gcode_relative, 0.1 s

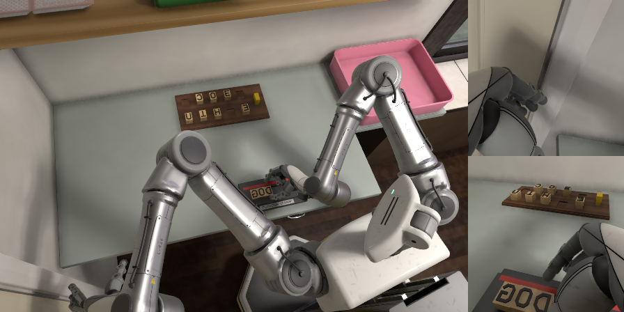R 356 114 63, 8 56 -83, 98 -18 -2, 28, tips 14 20 134, 16 80 135, 7 48 74, -11 44 67. L 268 654 236, 74 4 -67, 13 -99 8, 104, tips 9 10 133, 25 -112 135, 6 -113 135, -11 -113 131. Base. Camera 69 463 1137, 37 -24 -90, -41 -91 7

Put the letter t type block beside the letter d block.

T1 G91 G1 X16.7 Y4.1 Z6.1 A-0.3 B-0.1 C0.0 S27.7
T2 G91 G1 X-0.6 Y0.0 Z0.1
